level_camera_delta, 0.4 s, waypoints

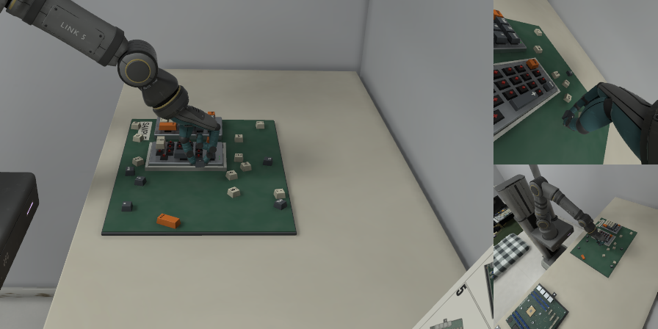R -67 548 1017, -1 100 -1, 98 1 21, 4, tips 13 26 104, 13 49 105, 5 37 53. Base. Camera 607, 1 48 88, 100 -3 0

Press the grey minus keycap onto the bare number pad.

R497494541501404500496t501512496i502490496m500500500 B500500500
